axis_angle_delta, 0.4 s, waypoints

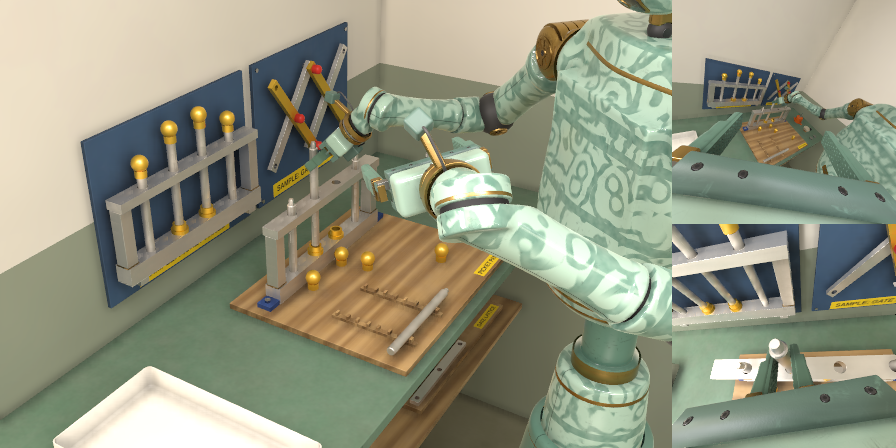R 452 -517 285, 57 -42 -70, -60 -80 0, 18. L 483 203 620, -4 -98 -19, -98 0 20, 110. Base. Camera 806 1083 1057, -21 -84 -49, -97 25 0

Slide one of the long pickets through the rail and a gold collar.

right position: -0.1 0.0 -0.9; rotation: 0.41 -0.14 0.90 0.4; gripper: 0.0
left position: 0.0 0.0 0.0; rotation: 0.90 -0.29 0.34 0.1
base: 0.0 0.0 0.0
